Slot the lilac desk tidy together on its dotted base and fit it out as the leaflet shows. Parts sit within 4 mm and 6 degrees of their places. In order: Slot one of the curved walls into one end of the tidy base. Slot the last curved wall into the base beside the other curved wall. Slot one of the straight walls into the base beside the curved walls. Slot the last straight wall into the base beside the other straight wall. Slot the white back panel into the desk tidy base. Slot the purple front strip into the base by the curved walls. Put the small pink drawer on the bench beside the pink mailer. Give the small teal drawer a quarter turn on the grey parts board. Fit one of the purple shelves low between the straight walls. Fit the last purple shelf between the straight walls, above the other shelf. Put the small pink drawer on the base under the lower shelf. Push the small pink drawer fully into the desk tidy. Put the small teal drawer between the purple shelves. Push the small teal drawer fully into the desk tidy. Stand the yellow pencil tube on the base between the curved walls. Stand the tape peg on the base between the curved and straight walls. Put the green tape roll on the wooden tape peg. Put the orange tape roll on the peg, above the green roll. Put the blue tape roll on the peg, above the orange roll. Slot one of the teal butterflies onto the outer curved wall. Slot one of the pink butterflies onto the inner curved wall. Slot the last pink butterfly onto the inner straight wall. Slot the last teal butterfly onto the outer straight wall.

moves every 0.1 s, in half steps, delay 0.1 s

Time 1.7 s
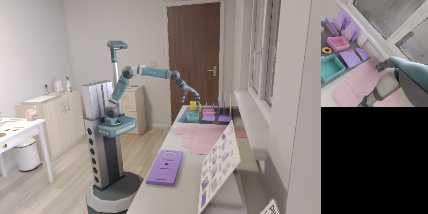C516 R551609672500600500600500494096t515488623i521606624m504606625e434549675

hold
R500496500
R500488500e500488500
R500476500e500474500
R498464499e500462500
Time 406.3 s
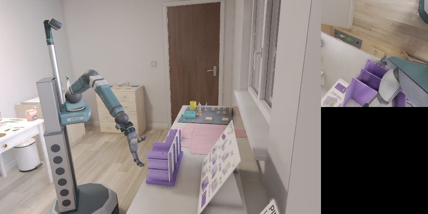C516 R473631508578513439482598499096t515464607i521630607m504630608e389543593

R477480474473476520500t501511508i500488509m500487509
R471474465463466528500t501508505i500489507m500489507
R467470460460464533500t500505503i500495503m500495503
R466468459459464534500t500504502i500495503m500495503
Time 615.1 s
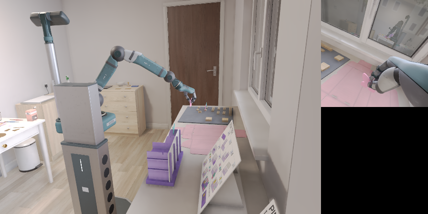C516 R545597624516594531595493470000t516540624i522553625m504553625e431510605

B433500497
B436500496
B438500497
B441500497
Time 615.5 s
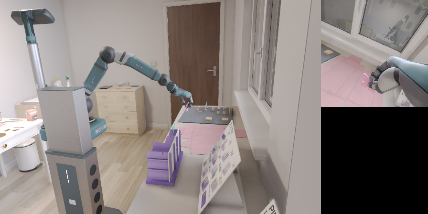C516 R537597598516594531595493470000t516540624i522553625m504553625e421510577

B444500497
B447500497
B450500498
B454500498
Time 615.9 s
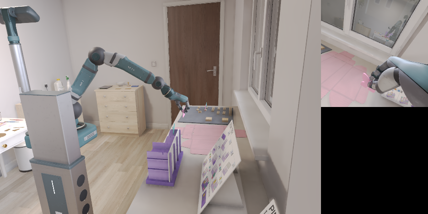C516 R528597570517594531595493469000t516540624i522553625m504553625e413510553

B458500498
B462500498
B465500498
B469500498
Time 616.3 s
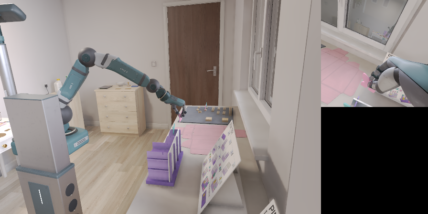C516 R522597551517594531595493469000t516540624i522553625m504553625e407510535

B474500499
B478500499
B483500499
B488500499
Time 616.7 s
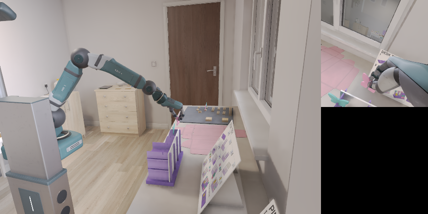C516 R518597539517594531595493468000t516540624i522553625m504553625e403510523

B492500500
hold
hold
hold
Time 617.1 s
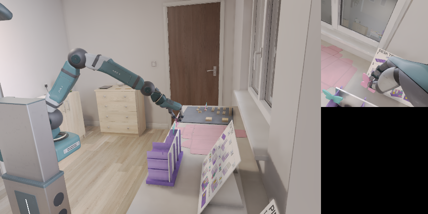C516 R517597535517594531594493468000t516540624i522553625m504553625e402510519

hold
hold
R484512498497496498500
R467524498494494498500
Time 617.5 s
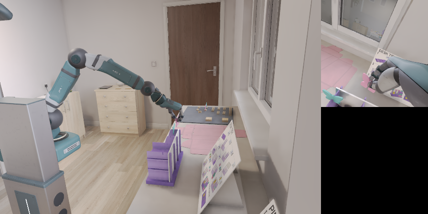C516 R517597535517594531595493468000t516540624i522553625m504553625e402510520

R457536499492492497500
R454546499491490496500
R468548500
R487542501497498500500
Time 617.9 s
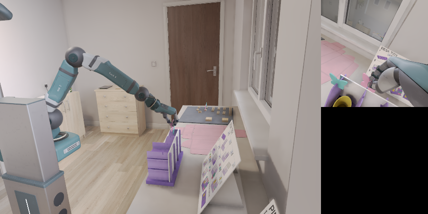C516 R509605535518595526596489474000t516540624i522553625m504553625e399509520

R497526500
hold
R500500500500500500500
R500498500
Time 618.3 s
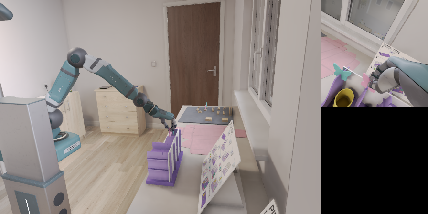C516 R507611535517595525596489476000t516540624i522553625m504553625e401510520

hold
hold
hold
R501498498
hold
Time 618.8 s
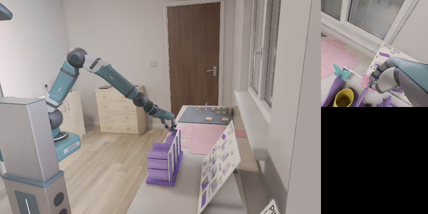C516 R507611535517595525596489476000t516540624i522553625m504553625e401510520

hold
hold
R500502500
R499508502i499494498m500495497
R499510502498498499500
